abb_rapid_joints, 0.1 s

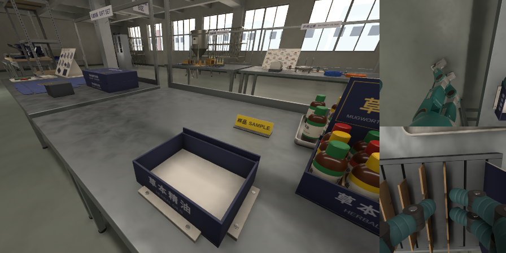R joints 68 85 -67 60 100 -83 23, 453 -607 125, -1 0 -100, 84 -55 -1, 14, tips 0 -16 145, 12 15 147, -12 15 147. L joints 38 124 -13 99 -55 104 -23, 293 480 389, 0 0 -100, 83 -56 0, 126, tips 0 75 145, 12 -74 147, -12 -74 147. Torso joints 485. Base. Head 6 27. Camera 199 9 251, 89 9 -45, 10 -100 0
T_ROB_R: MoveAbsJ [67.6,85.0,-67.4,59.9,100.1,-83.4,23.3], vmax, fine, tool0;
T_ROB_R: g_MoveTo 13.6;
T_ROB_R: Set_thumb [0.0,-15.9,145.2];
T_ROB_R: Set_index [11.5,15.1,147.0];
T_ROB_R: Set_middle [-11.5,14.6,147.0];
T_ROB_L: MoveAbsJ [38.1,123.9,-12.8,98.7,-54.9,103.5,-22.6], vmax, fine, tool0;
T_ROB_L: g_MoveTo 126.1;
T_ROB_L: Set_thumb [0.0,75.1,145.4];
T_ROB_L: Set_index [11.5,-74.1,146.5];
T_ROB_L: Set_middle [-11.5,-74.1,146.5];
Set_torso [484.5];
Set_base [0.0,0.0,0.0];
Set_head [5.7,26.9];

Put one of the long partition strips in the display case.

T_ROB_R: MoveAbsJ [67.2,84.7,-67.4,59.1,99.8,-82.8,22.7], vmax, fine, tool0;
T_ROB_R: g_MoveTo 14.0;
T_ROB_R: Set_thumb [0.0,-15.6,145.4];
T_ROB_R: Set_index [11.5,15.5,147.0];
T_ROB_R: Set_middle [-11.5,14.6,146.9];
T_ROB_L: MoveAbsJ [37.9,123.8,-12.7,98.6,-55.0,103.6,-22.6], vmax, fine, tool0;
